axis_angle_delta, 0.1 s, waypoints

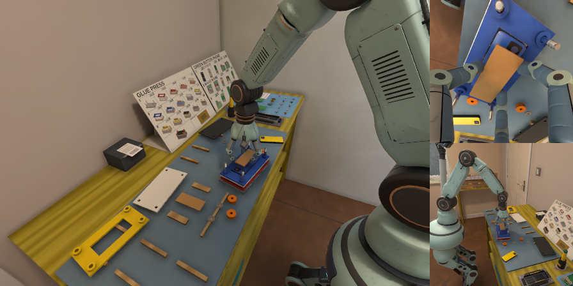R 380 -159 94, 1 0 -100, 99 -15 1, 51, tips 0 -36 147, 28 17 147, -28 17 147. Base. Camera 160 396 575, 43 -70 -58, -87 -49 -5

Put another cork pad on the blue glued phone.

position: 0.0 0.0 -0.2; rotation: -0.43 -0.09 0.90 0.2; gripper: 3.6; thumb: 0.0 0.5 -0.1; index: -0.3 -0.3 -0.1; middle: 0.2 -0.4 -0.1
base: -0.1 0.0 0.0
